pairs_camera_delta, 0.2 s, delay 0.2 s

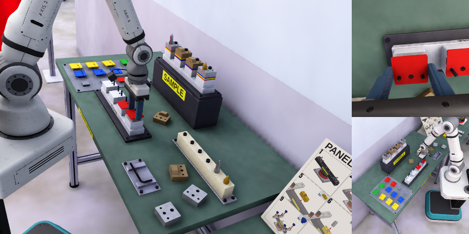R -145 -20 1131, -13 84 53, -47 -52 71, 55. Base. Camera 691, 13 -84 -53

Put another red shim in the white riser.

position x=-2 y=+12 z=+7 grip=+10 | base forward=+0 left=+0 turn_left=+0.0
